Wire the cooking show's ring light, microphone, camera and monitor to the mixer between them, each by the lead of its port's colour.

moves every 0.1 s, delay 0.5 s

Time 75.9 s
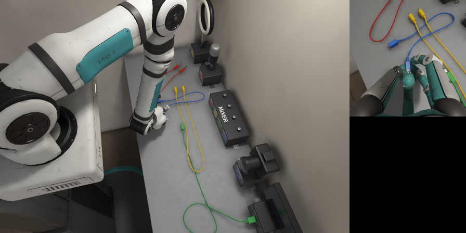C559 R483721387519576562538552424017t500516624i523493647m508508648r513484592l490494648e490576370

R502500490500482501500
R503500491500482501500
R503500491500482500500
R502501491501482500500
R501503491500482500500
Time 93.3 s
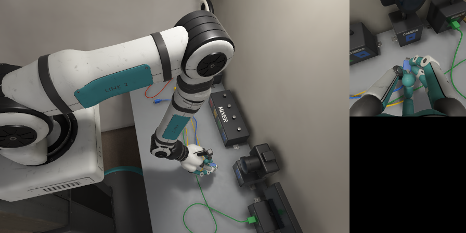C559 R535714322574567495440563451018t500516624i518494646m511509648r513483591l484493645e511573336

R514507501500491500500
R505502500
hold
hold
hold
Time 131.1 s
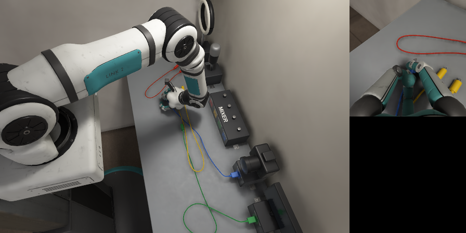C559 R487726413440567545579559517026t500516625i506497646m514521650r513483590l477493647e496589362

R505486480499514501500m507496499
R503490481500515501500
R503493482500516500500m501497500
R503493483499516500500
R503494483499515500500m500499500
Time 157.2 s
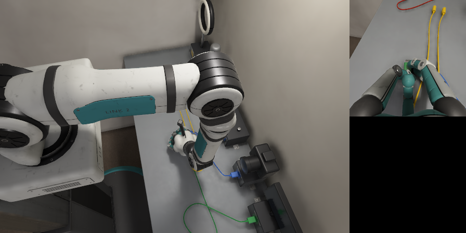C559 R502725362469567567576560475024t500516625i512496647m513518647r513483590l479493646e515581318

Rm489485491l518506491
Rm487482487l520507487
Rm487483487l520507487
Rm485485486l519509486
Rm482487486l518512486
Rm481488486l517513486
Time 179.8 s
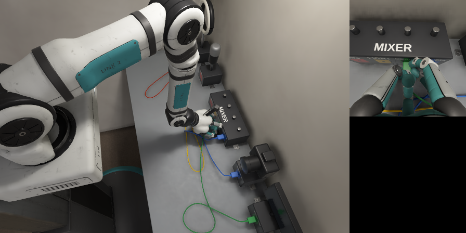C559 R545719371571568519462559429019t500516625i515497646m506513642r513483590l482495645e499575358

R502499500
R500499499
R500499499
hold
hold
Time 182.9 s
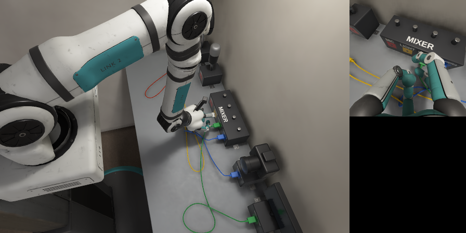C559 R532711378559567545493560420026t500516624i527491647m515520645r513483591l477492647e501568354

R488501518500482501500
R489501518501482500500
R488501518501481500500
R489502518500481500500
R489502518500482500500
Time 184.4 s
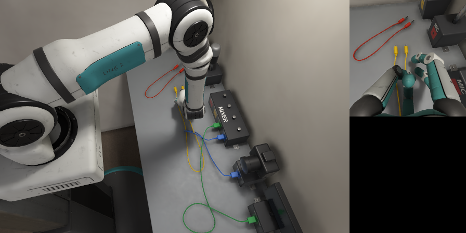C559 R513715410493567574564560452026t500516625i526491647m515520646r513483590l477492647e502572354

Rm495494500
hold
hold
hold
hold
hold
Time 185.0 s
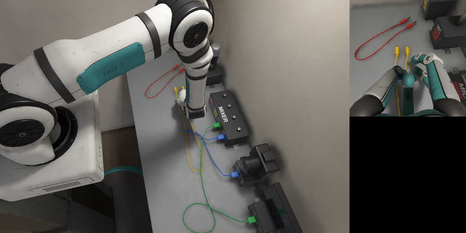C559 R513715410492567574564560453023t500516624i524492647m512516647r513483591l481494647e502573354

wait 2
R498501507500499500500
R497503517
R496506526500498500500
R496508530500497500500
R496513528
R497517522500499500500
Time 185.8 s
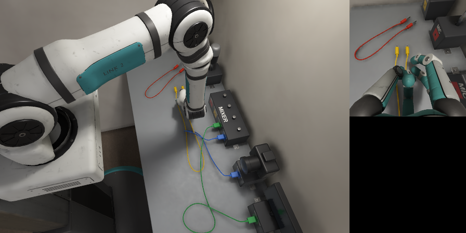C559 R513715410492567574564560453020t500517624i523492647m510513646r513483591l485495647e502573354

R498518513500499500500
R499515505
R499512501
R499508500
R499504499
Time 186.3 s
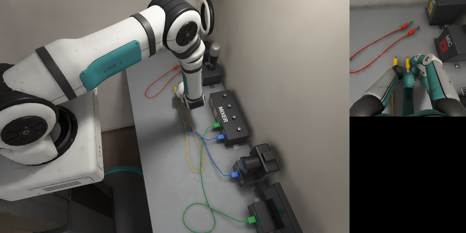C559 R511721425489567573566560455020t500516625i523492647m510513646r513483590l485495647e497579361

hold
Rm499501501l499501501
Rm498503502l498502501
Ri492503500m492493499l509506498
Rm486484486l520508486
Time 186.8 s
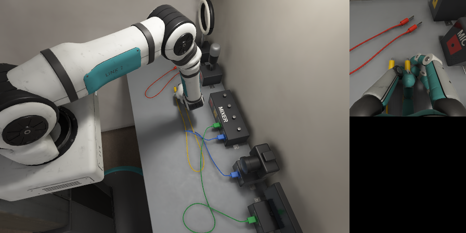C559 R511728428488567573566560455020t500516624i523492647m510512646r513483591l485494646e496588363

Rm487485487l519507487
Rm487488487l516508487
Rm487490489l513510489
R499498499l512510490
hold
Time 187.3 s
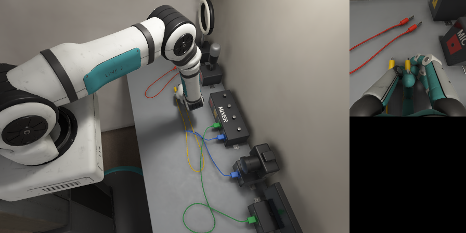C559 R511728428489567573566560455018t500516624i520493647m509510647r513483591l487495647e496588363

hold
hold
hold
R499488499500503500500
R499477499500507500500
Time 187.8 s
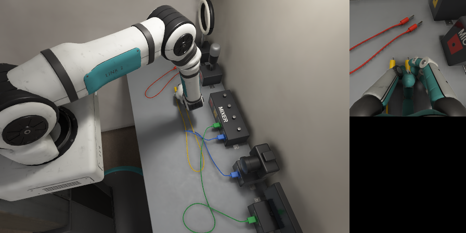C559 R511728428489567573566560455017t500516625i516495647m509509645r513483591l490495644e496588363

R499467497500511500500
R500464494500514500500
R503470488500516500500
R504482482499518500500
R506491479499519500500
R507497477500519500500
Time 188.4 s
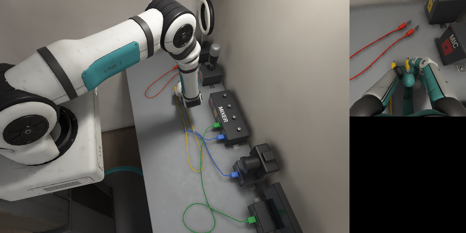C559 R511722428494567574563560451018t500517624i516495647m509509645r513483591l490495644e495583364

R508500476500518500500
R508501475500518499500
R508501475500519499500
R507502475499519500500
R508502476499519500500
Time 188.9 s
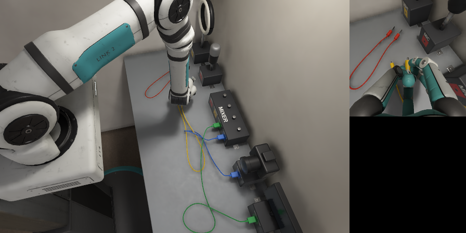C559 R514711420517568571544560433018t500516624i516495647m509509645r513483591l490495644e493568365

R508501476500519500500
R508501476500519500500
R508501476500519500500
R508501477500519500500
R508502477499519500500
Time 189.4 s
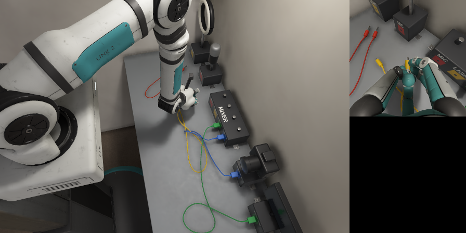C559 R519712406540568561518559421017t500517624i516495647m509509645r513483591l490495644e492567366

R509502478499518500500
R511503480499518500500
R516507485500519500500
R519510490500518500500
R519511497499515500500
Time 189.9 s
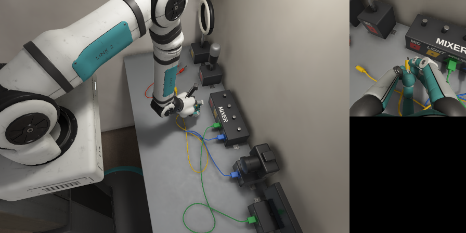C559 R524713393558569543489559420018t500517624i516495647m509509645r513483591l490495644e490568368

R517509502500511500500
R509505502500506500500
hold
hold
hold
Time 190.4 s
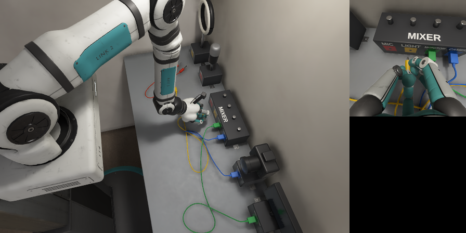C559 R533718385569569521463559428017t500516625i516495647m509509645r513483590l490495644e489572370

hold
hold
R500499499
hold
R500499498
hold
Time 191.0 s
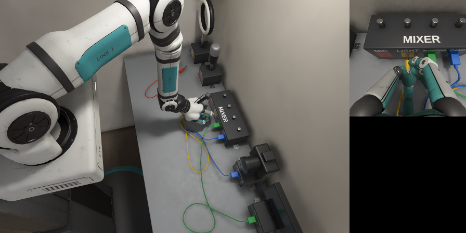C559 R537720386570569516458558431018t500517624i516495647m509509645r513483591l490495644e488574371

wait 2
Rm486485486l519508486
Rm486484486
Rt500503496
Rm485486486l517510486
hold
Rt500502497i498501499m485486486l516511487
hold
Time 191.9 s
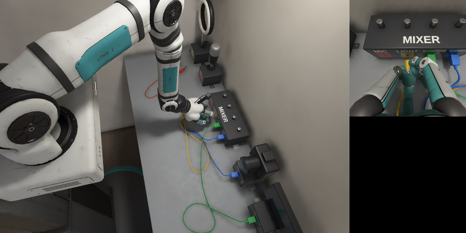C559 R537720386570569516458558431017t500517624i516495647m509508645r513483591l490494644e489574371

hold
hold
R500500500500500499500
R501501501
R503501501
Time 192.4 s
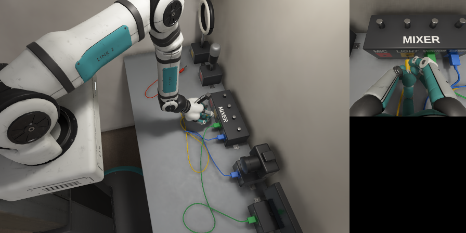C559 R537720386570569516458558431018t500517623i516495647m510508645r513483591l491493643e489574371

R504499500
R504498500
R504498500
R504498500
R505497500
R505497501
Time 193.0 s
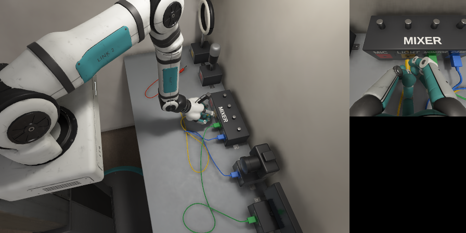C559 R538720386571569516458558430017t500517623i516495647m510508645r513483591l491493643e488575371

R505498501i500499500
R506498501
Rt500502498i501500500
R506497501l517508487
R506497501m487483485
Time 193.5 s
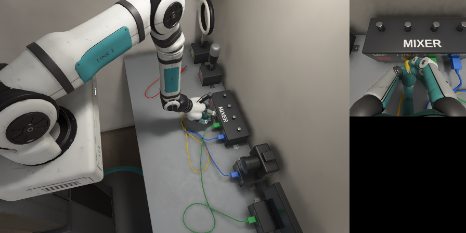C559 R539720386571569515458558430018t500517623i515495646m509509645r513483591l490495643e489575370

hold
hold
Ri504499500m498498496l501501496
Rt500503497m506509500l490497500
Rt500503497
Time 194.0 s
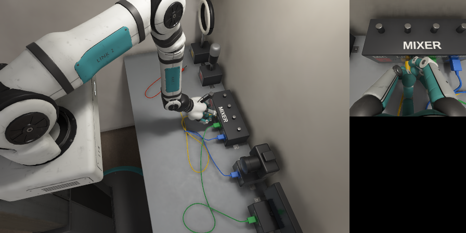C559 R540720386570569515458558430018t500516624i516495646m508510645r513483591l490496643e490575370

Ri503498501m507508499l490496499
R501499500i507495504m504505500l491496499
Ri511492505m500500501l496498499
Ri514489507
Ri516487507m498497501l501501501
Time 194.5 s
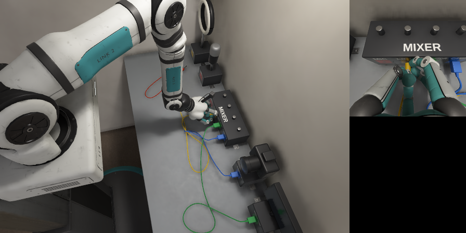C559 R541719387571569515458558430020t500517623i516496645m510513643r513483591l486495642e490574370

Rt500502498i517486507
Ri519485506
Ri521485506
hold
R503497501i521486506
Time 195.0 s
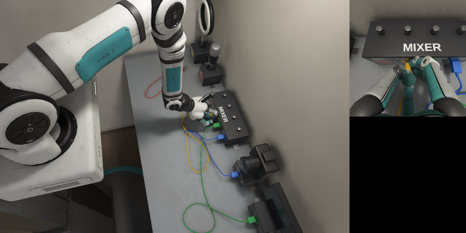C559 R541719387571569515458558430025t500517624i517495646m514518645r513483591l477491641e490575370

R498498499i521487506
R493499496i520488506
R489501494500499498500i516491505
R489501494i507498502
R492500496i501502500
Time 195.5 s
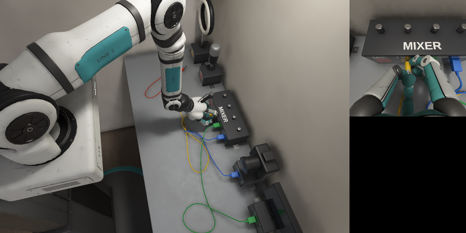C559 R540720387570569515458558430023t500516625i519493647m513517645r513483590l478492642e490575370

Ri498503499l501500501
Rm499500501l502501503
Rl503501503
Rm499500502l502501503
hold
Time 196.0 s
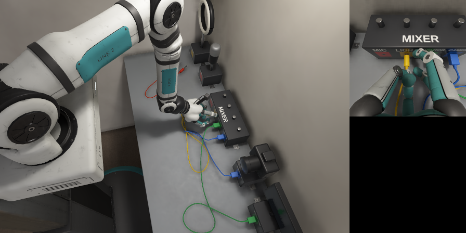C559 R536720385572568516459559430023t500516624i534485652m513517645r513483591l478492642e488576371

hold
R498499499
hold
hold
hold
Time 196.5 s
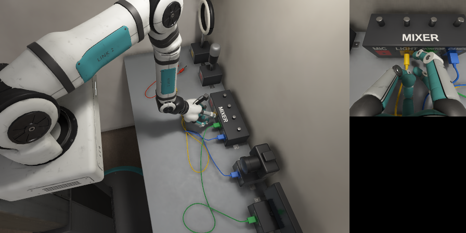C559 R536720385572568516460559430023t500516625i532487651m512517647r513483590l480493646e488576372

R500498498
R500496498
R499496499501500500500
hold
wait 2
Ri500502498m494492500l510504500
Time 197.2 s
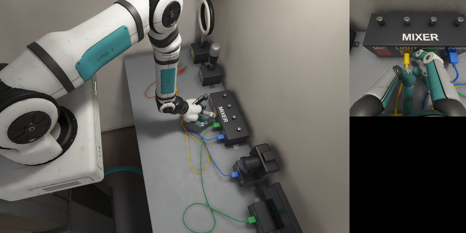C559 R535720385572568516460559430023t500516625i532487651m512517647r513483591l480493646e488576372

Ri487506496m494491499
Ri486507496m494491499l510504499
Ri487505497m495493498l508503498
hold
Rm496495498
Rm494493497l507502498
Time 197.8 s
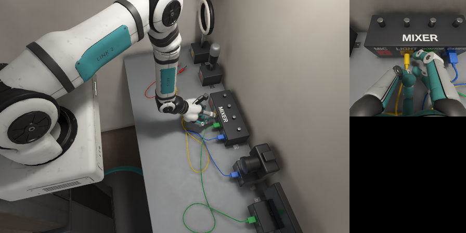C559 R535719385572568516459559430021t500516624i532488650m510514648r513483591l484495647e488575372

Rm492491495l511502497
Rm490489492l513503495
Rt500503496m488488489l516504492
Rm487489489l517504489
Rm486491490l516505489
R502499500
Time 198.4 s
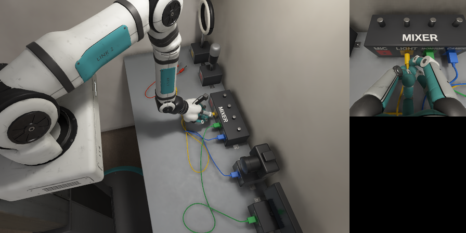C559 R535719385572568516459559430015t500516624i518494647m506507647r513483591l490497647e488575372

R503499501
R504499502
R507498503
R509498503
R511497504
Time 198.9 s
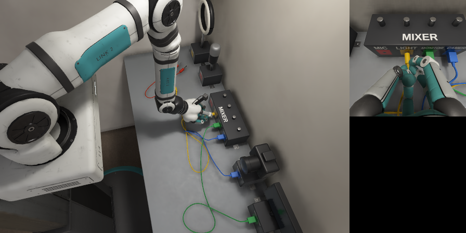C559 R535719384571568516459559430016t500517623i518494647m508506648r513483591l493497647e488575372

R512496504
hold
R510498503
Rm499490495l507494496
Rm499485492l511490494
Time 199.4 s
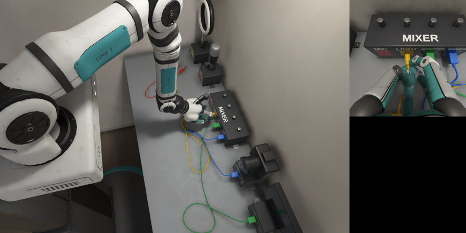C559 R536719385571569516459559430016t500516624i518494647m506509648r513483590l491500647e488575371

Rm498480489l513487493
R508498503m497478487l517490490
R511495504m495479487l519493490
R514493506t500502498m494482489l518497492
R517493507
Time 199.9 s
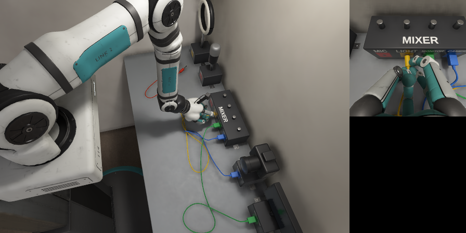C559 R537719385571569516459558430017t500517623i518494647m504511648r513483591l490502647e489574371

hold
Rm495499499l503506498
Rm493498498l505508497
Rm492495496l508509496
Rm495486493l515503493
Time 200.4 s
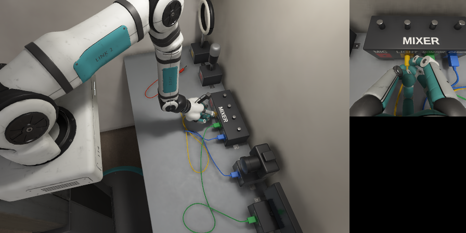C559 R537719385570569516459558430015t500517624i518494647m506504645r513483591l492494645e489574371

Rm498476489l521496491
R510498503t500503496m499474487l525491487
R512497503
R515496504
R519495505
